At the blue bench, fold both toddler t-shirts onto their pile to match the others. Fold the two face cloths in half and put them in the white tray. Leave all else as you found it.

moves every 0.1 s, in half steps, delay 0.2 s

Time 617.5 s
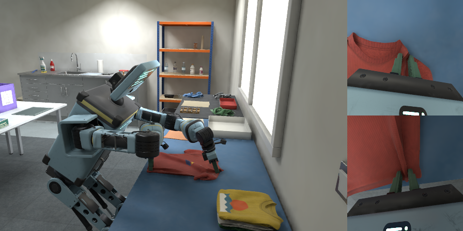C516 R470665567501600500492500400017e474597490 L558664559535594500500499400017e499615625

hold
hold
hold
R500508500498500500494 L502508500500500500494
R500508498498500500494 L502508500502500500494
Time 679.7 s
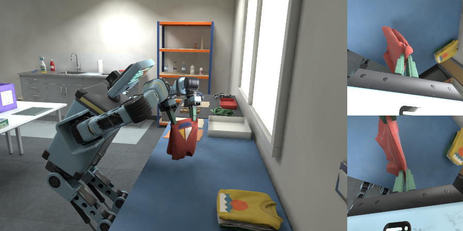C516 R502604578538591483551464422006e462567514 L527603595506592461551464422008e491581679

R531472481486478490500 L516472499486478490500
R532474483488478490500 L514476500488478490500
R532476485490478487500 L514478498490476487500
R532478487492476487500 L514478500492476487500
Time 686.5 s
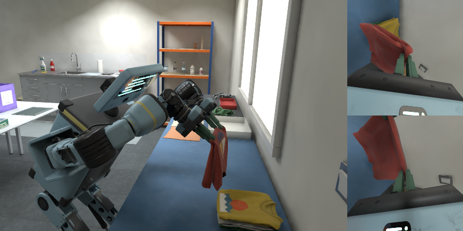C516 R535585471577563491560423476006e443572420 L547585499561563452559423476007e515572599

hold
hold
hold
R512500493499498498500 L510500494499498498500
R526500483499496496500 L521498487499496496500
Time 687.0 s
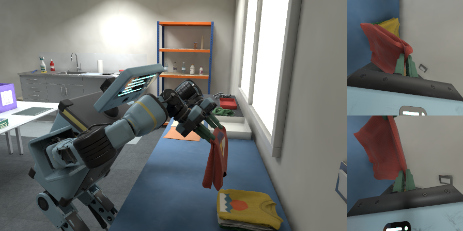C516 R535585471577563491560423476006e443572420 L546585499561563452559423476007e515572599

R540500476498494494500 L533500480498494494500
R550498469497492493500 L540500476499492492500
R554498468497492493500 L544500476499492492500
R553498470499492492500 L544498476497492493500
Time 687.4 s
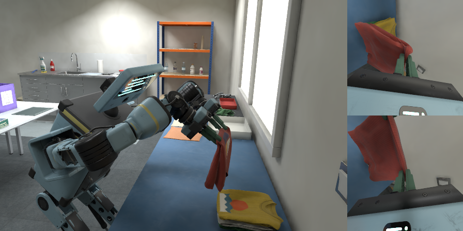C516 R542585467579560493558421479006e444574420 L552585495565560453558421479007e515572596

R552498473498492490500e510510504 L545498478497492493500
R554500472496492491500 L546500480496492491500
R554498474496492491500 L548500479498490490500
R552500475497494493500 L548500481499490492500e496500467
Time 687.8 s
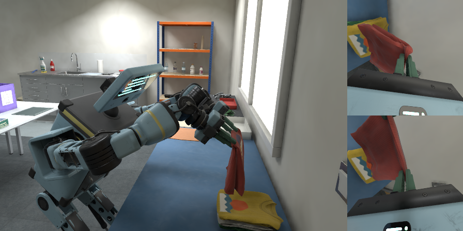C516 R552585462583556497555418483006e446577421 L561585490570557456555418483007e515573589

R552500475497494493500 L546500482497492493500e495500472
R551500478496492491500 L547498483496492491500
R552502479498494490500 L550502485498494490500
R554504479498496490500 L549504483499496492500
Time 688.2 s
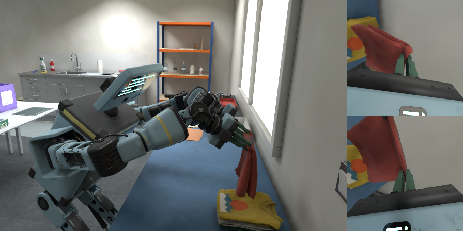C516 R566585456586551501551415488006e450580424 L572585485576551460551415488007e514574582

R555508481496498491500 L550510485499496492500
R552514479498500490500 L550514485496498491500
R552518479498500490500 L551520486496498491500
R553524481498498490500 L551524486498498490500
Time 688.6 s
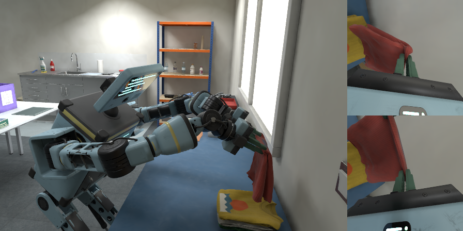C516 R577586452589546503546411491006e456584429 L583586481581546462546412490007e514577574

R553526481498498490500 L552526486498498490500
R551528482497500493500 L551528486498498490500
R541522488497500493500 L541522490499498492500
R528516493 L528514495
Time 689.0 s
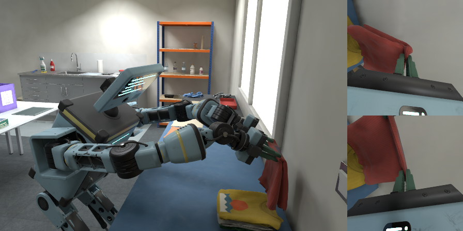C516 R589592448592540504540409492006e463589437 L594592477584540462540409492007e513582567

R513506495 L513506499499498496500
R503500497499502498500
hold
L503500501500500500500
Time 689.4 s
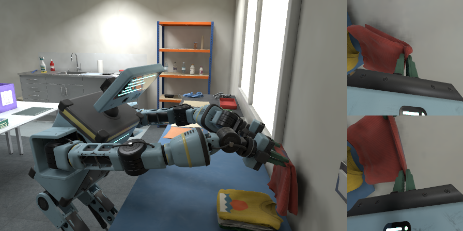C516 R594595447593537504538408493006e467591446 L599595476585537463537407493007e512586561

hold
L501500502
hold
hold
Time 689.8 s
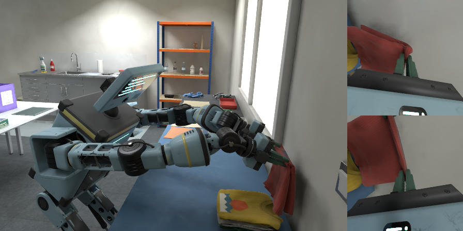C516 R594595447593537504537407493006e467591446 L599595476585537463537407493007e512586561

hold
hold
hold
hold
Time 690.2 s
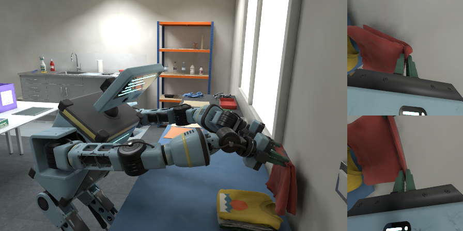C516 R594595447593537504537407493006e467591446 L599595476585537463537407493007e512586562

hold
hold
hold
hold
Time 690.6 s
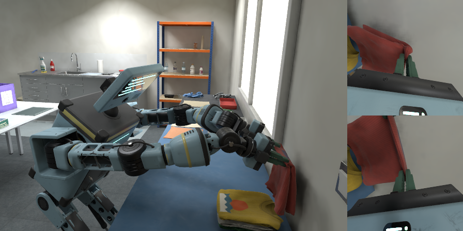C516 R594595447593537504537407493006e467591446 L599595476585537463537407493007e512586562

hold
hold
hold
hold
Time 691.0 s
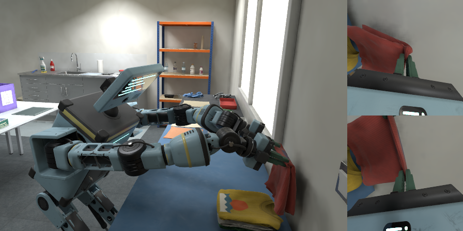C516 R594595447593537504537407493006e467591446 L599595476585537463537407493007e512586562

hold
hold
hold
R500512500 L499510503
